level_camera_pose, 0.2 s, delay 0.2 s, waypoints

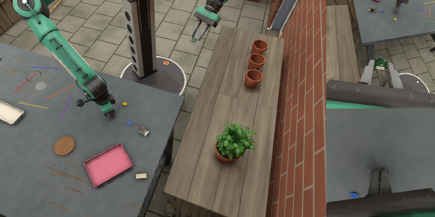R -247 889 556, 10 99 4, -46 1 89, 3. L 158 688 865, -48 71 -51, -73 0 69, 29. Camera 902, 0 84 55, 100 0 0
R438722389510599504454501589003 L539672466452571449427500569029

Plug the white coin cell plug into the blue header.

R438722389510599503454502589023 L539672466452571449427500569019
